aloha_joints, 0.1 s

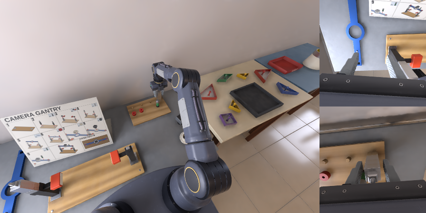R joints 7 65 -4 46 -18 66 -1, 653 -294 71, 0 0 -100, -1 -100 0, 45. L joints 22 15 -15 85 -13 69 -40, 388 503 262, 0 0 -100, -12 -99 0, 62. Torso joints 501. Base. Camera 43 -30 759, 57 -25 -78, -41 -91 0
[0.386, 0.262, -0.266, 1.480, -0.221, 1.205, -0.698, 0.56, 0.127, 1.140, -0.065, 0.809, -0.312, 1.155, -0.021, 0.41, 0.501, 0.000, 0.000, 0.000]

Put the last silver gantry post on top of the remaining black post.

[0.386, 0.262, -0.266, 1.479, -0.221, 1.205, -0.698, 0.56, 0.125, 1.141, -0.067, 0.808, -0.313, 1.157, -0.020, 0.05, 0.501, 0.000, 0.000, 0.000]
